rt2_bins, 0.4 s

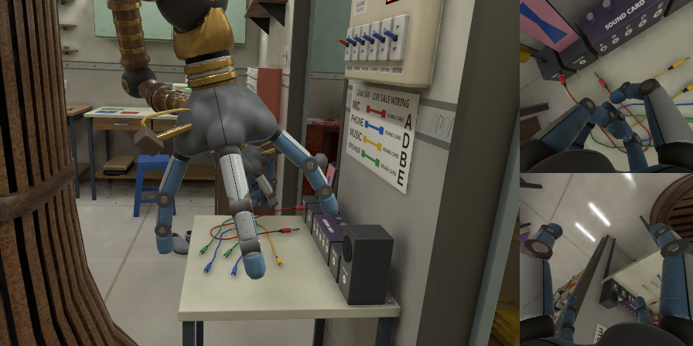R 398 -459 1048, 25 0 -97, 1 100 0, 195, tips 0 -110 179, 109 0 179, 0 109 179, -109 0 179. L 507 99 874, 51 2 -86, 22 -97 11, 23, tips 0 21 163, -27 0 126, 0 -21 163, 0 0 155. Base. Camera 356 -945 1248, 11 96 -26, 99 -10 4

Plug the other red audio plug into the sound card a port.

0 128 128 128 128 128 128 0 128 128 128 128 128 128 128 128 128 128 128 128 142 131 108 128 128 128 226 128 128 128 128 128 121 128 128 128 134 128 120 128 128 128
